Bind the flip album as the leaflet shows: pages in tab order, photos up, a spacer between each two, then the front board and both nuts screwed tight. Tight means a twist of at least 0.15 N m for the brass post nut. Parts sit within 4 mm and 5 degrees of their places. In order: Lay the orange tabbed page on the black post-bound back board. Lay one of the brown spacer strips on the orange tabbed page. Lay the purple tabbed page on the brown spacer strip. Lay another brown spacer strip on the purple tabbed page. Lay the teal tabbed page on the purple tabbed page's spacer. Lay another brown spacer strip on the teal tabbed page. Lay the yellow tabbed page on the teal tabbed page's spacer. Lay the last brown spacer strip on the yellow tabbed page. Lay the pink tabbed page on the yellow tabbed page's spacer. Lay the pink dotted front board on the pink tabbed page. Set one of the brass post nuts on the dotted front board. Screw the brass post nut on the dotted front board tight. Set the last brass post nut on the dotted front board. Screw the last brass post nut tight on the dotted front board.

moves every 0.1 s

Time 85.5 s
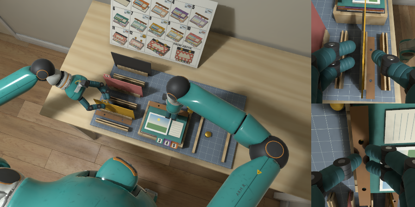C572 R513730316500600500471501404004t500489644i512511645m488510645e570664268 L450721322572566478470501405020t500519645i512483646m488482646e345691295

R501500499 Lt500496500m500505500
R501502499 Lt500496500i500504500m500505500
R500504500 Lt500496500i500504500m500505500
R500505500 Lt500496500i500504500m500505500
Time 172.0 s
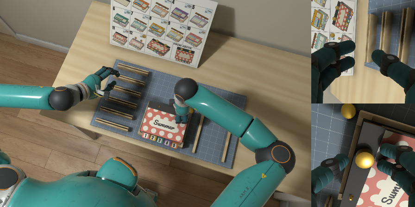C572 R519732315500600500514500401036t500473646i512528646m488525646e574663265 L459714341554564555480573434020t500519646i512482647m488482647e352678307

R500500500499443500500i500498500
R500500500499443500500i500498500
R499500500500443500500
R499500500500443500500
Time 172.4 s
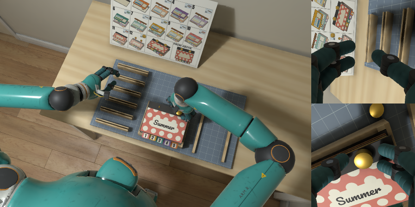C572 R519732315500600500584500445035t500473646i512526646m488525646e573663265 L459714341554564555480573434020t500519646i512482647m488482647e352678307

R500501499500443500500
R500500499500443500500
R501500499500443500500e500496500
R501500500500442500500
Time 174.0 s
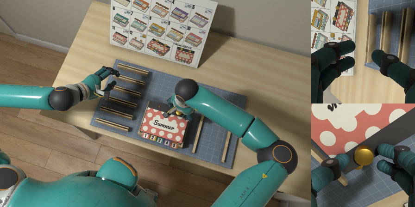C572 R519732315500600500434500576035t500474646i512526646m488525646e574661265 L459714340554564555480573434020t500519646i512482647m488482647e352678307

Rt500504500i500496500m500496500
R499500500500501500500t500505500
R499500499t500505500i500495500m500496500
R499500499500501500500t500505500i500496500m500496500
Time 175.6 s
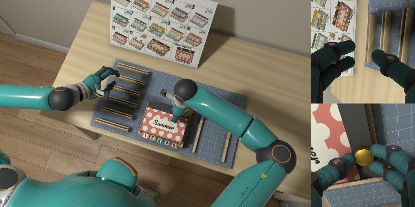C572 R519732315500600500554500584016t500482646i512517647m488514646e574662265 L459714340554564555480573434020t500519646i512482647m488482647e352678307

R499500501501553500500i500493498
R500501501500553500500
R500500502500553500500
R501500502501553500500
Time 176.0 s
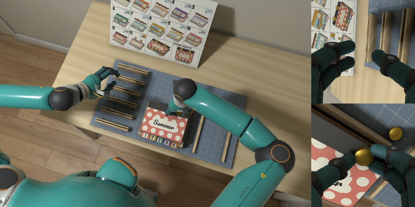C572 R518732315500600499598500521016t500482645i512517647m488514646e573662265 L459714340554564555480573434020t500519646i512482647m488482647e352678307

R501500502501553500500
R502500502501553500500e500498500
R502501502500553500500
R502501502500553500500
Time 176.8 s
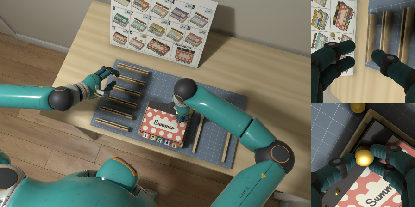C572 R518732315499600500527500404016t500482645i512517647m488514646e574664265 L459714340554564555480573434020t500519646i512482647m488482647e352678307

R502500500500511500500
hold
hold
R502501500500501499500t500515494i500488496m500490496
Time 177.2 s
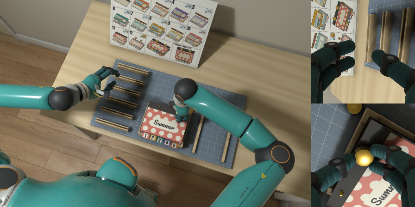C572 R518732315499600500522500403016t500482645i512517647m488514646e574664265 L459714341554564555480573434020t500519646i512482647m488482647e352678307

R502501500500502499500t500524489i500481492m500483493
R502501500500506500500t500526486i500479490m500481491
R503501500500512500500t500526486i500478490
R503502500500521500500m500482492
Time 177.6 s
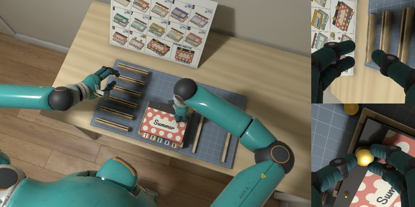C572 R518732315499600500509501400013t500484645i512516646m488513645e574664265 L459714340554564555480573434020t500519646i512482647m488482647e352678307

R503502500499530500500e500498500
R503502500499534500500t500525487
R503502499500535499500
R503502499500535499500
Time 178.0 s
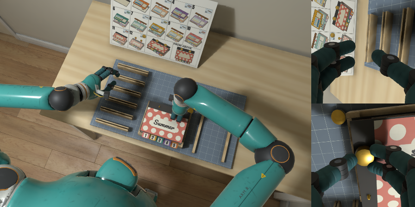C572 R518732316500600500460500408013t500484645i512516646m488513645e573664265 L459714340554564555480573434020t500519646i512482647m488482647e352678307

R503502499500534500500
R503502498500534500500
R502502498500535500500
R502502498499535500500
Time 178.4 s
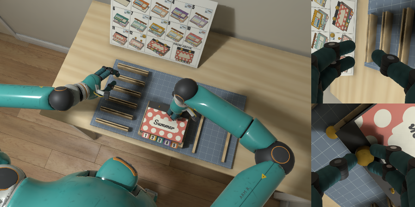C572 R519732316499600501420500440013t500484645i512516646m488513645e574664265 L459714341554564555480573434020t500519646i512482647m488482647e352678307

R502502498499535500500
R502502498499535500500
R501502498500532500500
R501502498500520500500
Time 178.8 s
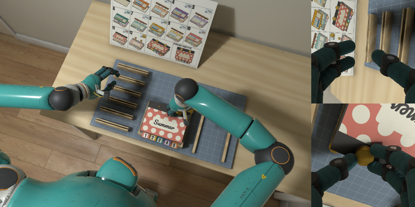C572 R519732316500600501401500483013t500484645i512516646m488512645e574665264 L459714341554564555480573434020t500519646i512482647m488482647e352678307

hold
hold
R501502498499506500500
R501502498499513500500
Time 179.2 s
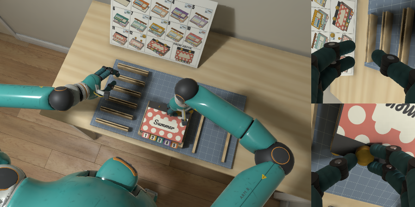C572 R519732316499600501401500489013t500484645i512516646m488513645e574665264 L459714341554564555480573434020t500519646i512482647m488482647e352678307

R500502498500522500500e500498500
R500502498500529500500
R500502498500533500500
R500502498499532500500
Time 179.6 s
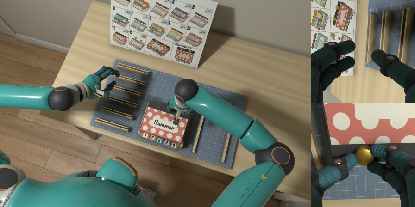C572 R519732315500600501404500528013t500484645i512516646m488512645e574665264 L459714340554564555480573434020t500519646i512482647m488482647e352677307

R500502499499520500500i500477490
R500502499500508500500
hold
hold
R500500500
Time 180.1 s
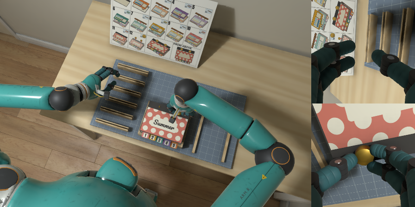C572 R519732315500600501411500545013t500484645i512516646m488512645e574665264 L459714340554564555480573434020t500519646i512482647m488482647e352678307

hold
hold
Ri500476489m500487494
hold
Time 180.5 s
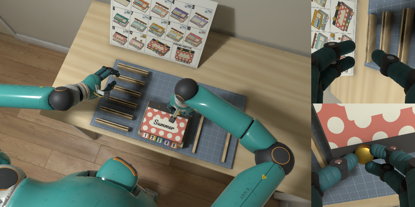C572 R519732315500600501411500546011t500485644i512516646m488510645e574665264 L459714340554564555480573434020t500519646i512482647m488482647e352678307

R500502499500499500500t500516493i500484494m500492497
R499504499500497500500t500503499i500496499m500498499
R499504498499491500500t500498501i500501500m500501500
R500504498499477500500t500497500i500502499m500503500
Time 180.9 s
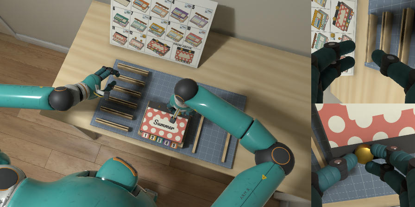C572 R519732315500600501409500541013t500484645i512518647m488510644e574665264 L459714340554564555480573434020t500519646i512482647m488482647e352677307

R500504499499462500500t500496500i500503499m500504500
R500503498499450500500t500495500i500504500m500508501
R499502498499443500500t500492500i500507500m500515502
R500501498499441500500t500494501i500507501m500517503
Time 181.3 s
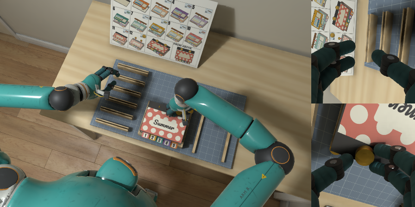C572 R519733315500600500403500475025t500478645i512522646m488517645e574665264 L459714341554564555480573434020t500519646i512482647m488482647e352678307

R500501500500441500500i500507501m500513502
R500501500500441500500i500505501m500504501
R500501500500441499500t500499500i500504500m500499500
R500501500500441499500i500502500m500497500e499495501
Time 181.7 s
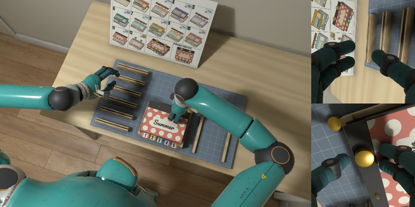C572 R519732315499600500458500409037t500474645i512528647m488527647e574665265 L459714340554564555480573434020t500519646i512482647m488482647e352677307

R500501500500441500500
R501501500500441500500i500499500
R500500500500441500500
R500500500500441499500i500498500
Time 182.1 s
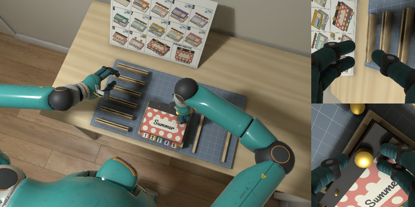C572 R519732315499600499543500410036t500473645i512529646m488525646e574663265 L459714340554564555480573434020t500519646i512482647m488482647e352677307

R499500500500448500500i500498500
R499500500500470500500i500497500
hold
hold
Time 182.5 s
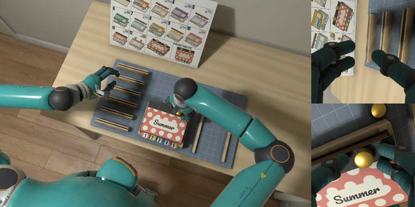C572 R519732315500600500580500440035t500473645i512526646m488525647e573663265 L459714340554564555480573434020t500519646i512482647m488482647e352677307

R500500500500500500500
Rt500501500i500499500m500498500
R500501499t500505500i500495500m500495500
R499501499500501500500
Rt500505500i500495500m500495500
R500501500500502500500t500505500i500495500m500495500
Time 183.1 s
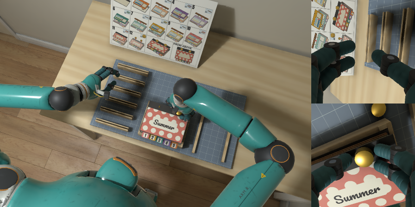C572 R518732315500600500580500440026t500478645i512521646m488521647e573663265 L459714340554564555480573434020t500519646i512482647m488482647e352677307

R500502500t500505500i500496500m500495500
R500502499500501500500t500505500i500495500m500495500
R500502499500501500500t500505500i500495500m500495500
R500502500500502500500t500502500i500499500m500499500
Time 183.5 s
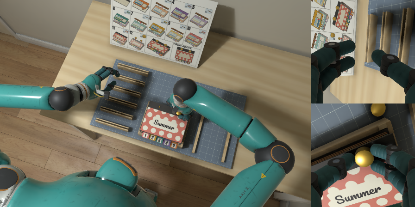C572 R518732315500600500578500438018t500482646i512517647m488517647e573663265 L459714340554564555480573434020t500519646i512482647m488482647e352677307

R500502500500505500500t500512495i500492497m500491497
R500503500500510500500t500522489i500484493m500483493
R500502500500519500500t500526486i500480491m500479491
R501502500500529500500m500480491
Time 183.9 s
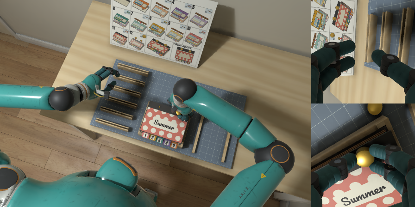C572 R518733315500600500571500430014t500484645i512516646m488515646e573664265 L459714340554564555480573434020t500519646i512482647m488482647e352678307

R501502499500534500500t500525487i500480491m500480491e500499500
R500502499500535500500i500481492m500479491
R500502499499535500500i500482493
R500502499499536501500
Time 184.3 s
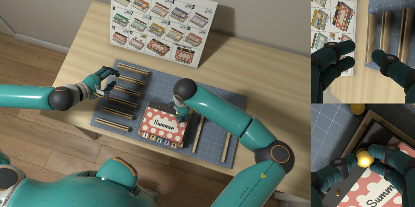C572 R519732315500600500525500403013t500485644i512514645m488516646e573663265 L459714340554564555480573434020t500519646i512482647m488482647e352677307

R500502499500529501500
R500502499500520500500
R499502499500514500500
R498502499500513500500t500524488i500485493m500477490
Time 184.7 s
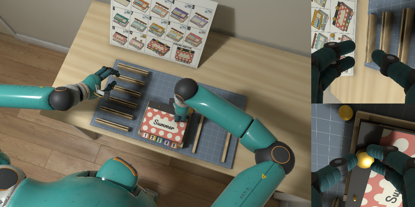C572 R519732315500600500492500400012t500485644i512512645m488517647e574664265 L459714340554564555480573434020t500519646i512482647m488482647e352677307

R498503499500512500500
R498503499500512501500
R497502499500512501500
R497502499500513500500i500487494m500475489
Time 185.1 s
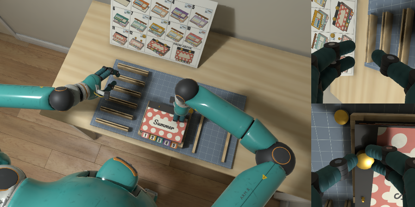C572 R520732315500600501476500403012t500485644i512511645m488517647e574664264 L459714340554564555480573434020t500519646i512482647m488482647e352677307

R497502500499513500500
R497502500500512501500i500489495
R496502500500512501500
R497503500500512501500
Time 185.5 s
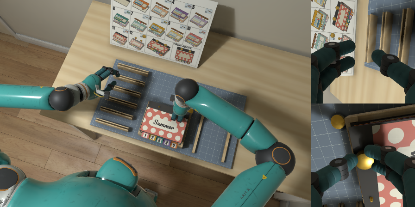C572 R520732315500600500461500408012t500485644i512509644m488518647e574664264 L459714340554564555480573434020t500519646i512482647m488482647e352677307

R497503500500519501500
R496502500500528500500i500491496m500474488e499499502
R496502500500524500500
hold
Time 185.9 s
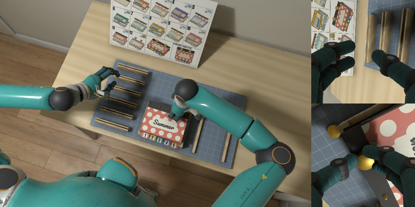C572 R520732315501600500435500424010t500486644i512507644m488518647e574664264 L459714340554564555480573434020t500519646i512482647m488482647e352678307

R496502502500503501500i500495497m500472487
hold
hold
R496503502500504501500
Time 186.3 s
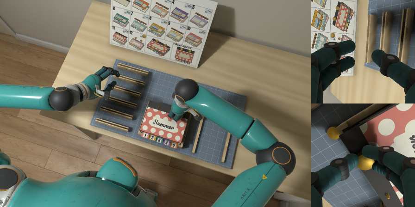C572 R520732314500600500431500427010t500486644i512507644m488518647e574664264 L459714340554564555480573434020t500519646i512482647m488482647e352678307

R496503501500510501500
R496502501501518501500
R496502502501526500500i500497499m500471486
R496502502500531500500
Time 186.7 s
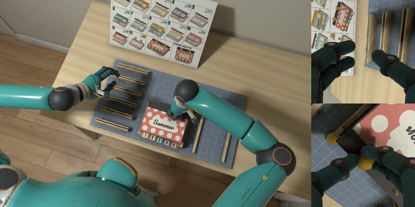C572 R520732314500600500419500442009t500486644i512506643m488519647e574664264 L459714340554564555480573434020t500519646i512482647m488482647e352678307

R497503502500532501500
R497504502501532501500t500519491i500500501
R497505503501532501500t500516493i500493496m500477491
R497505503500523501500t500516493m500475490
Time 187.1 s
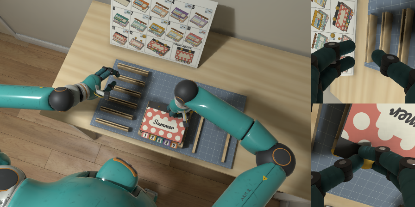C572 R519732314501600501401501489001t500492641i512502643m488519647e574665264 L459714340554564555480573434020t500519646i512482647m488482647e352678307

R498505504500511501500t500517492i500493495
hold
hold
R500501501500500500500
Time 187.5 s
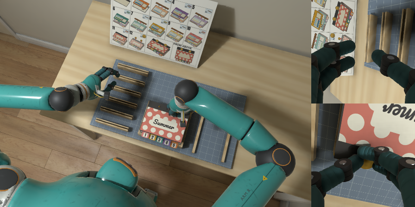C572 R519732314500600500400500498001t500492641i512501642m488519647e574665264 L459714340554564555480573434020t500519646i512482647m488482647e352678307

hold
R500501502
Rt500518491m500474490
hold
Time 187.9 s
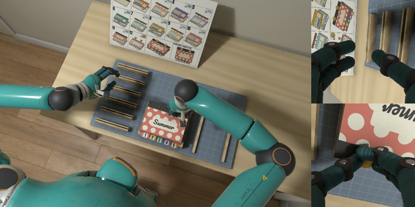C572 R519731314501600500400501497000t500492642i512500641m488518647e575665264 L459714340554564555480573434020t500519646i512482647m488482647e352678307

R500500500500500500500t500519490i500495498
hold
hold
hold
R500500500500500500500
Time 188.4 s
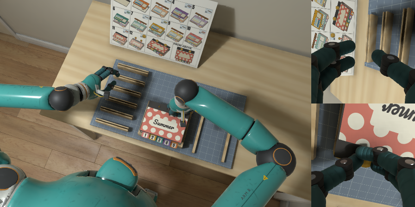C572 R519731314500600501400500497000t500492643i512499641m488517647e575665264 L459714341554564555480573434020t500519646i512482647m488482647e352678307

Ri500495497m500475490
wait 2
R500501500m500476490
R499504502500501500500t500510494i500503500m500484493
R498507503500502500500t500494500i500516504m500498498
Rt500484502i500523505m500507499
R500507502499501500500t500483503i500522505m500509500
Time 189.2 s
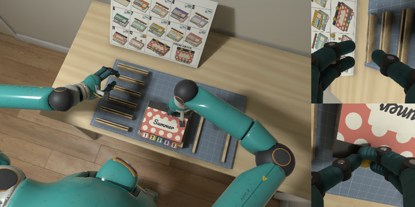C572 R519731314500600501400500498006t500488642i512504640m488517646e574665264 L459714340554564555480573434020t500519646i512482647m488482647e352678307

Rt500483504i500525507m500509501
R499505502t500493501i500528508m500505501
Rt500499500i500530508m500501500
Rt500502500i500533509m500499500
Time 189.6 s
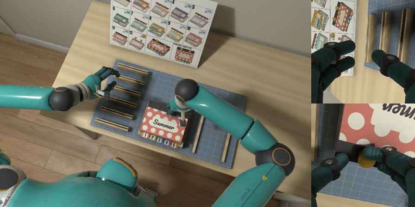C572 R520732314500600500400500499027t500473646i512508639m488525646e574665264 L459714340554564555480573434020t500519646i512482647m488482647e352678307

Rt500502500i500534509
Ri500538509
Ri500539509
R499504501501498500500i500512502
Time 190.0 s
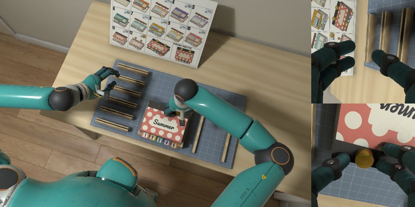C572 R519732315500600500400500499038t500475646i512535648m488524646e574666264 L459714340554564555480573434020t500519646i512482647m488482647e352678307

R500502500501487500500i500500501
R500500499500474499500i500494500
R500496499500459499500i500491500
R501492500500448499500i500490500
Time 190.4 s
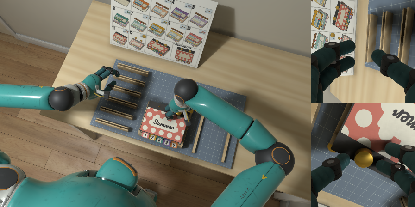C572 R519732315499600500407500463037t500475646i512534648m488524646e574665264 L459714341554564555480573434020t500519646i512482647m488482647e352678307

R504490502500444500500i500491499
R507491504499443500500
R513495507500443500500
R517499509500443500500i500498499
